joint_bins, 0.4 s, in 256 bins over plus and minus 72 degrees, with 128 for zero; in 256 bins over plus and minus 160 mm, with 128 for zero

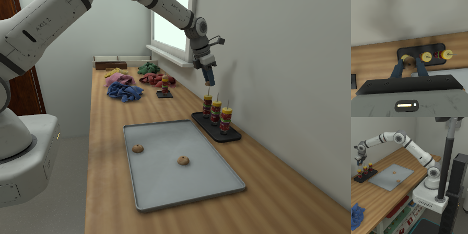R joints -18 44 71 -12 45 -153, 767 194 185, 37 -3 -93, -4 -100 2, 34. Torso joints 543. Base. Camera 334 -575 412, 31 85 -42, 94 -33 4

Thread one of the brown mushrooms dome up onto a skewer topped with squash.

127 131 123 130 129 122 74 128 128 128 128
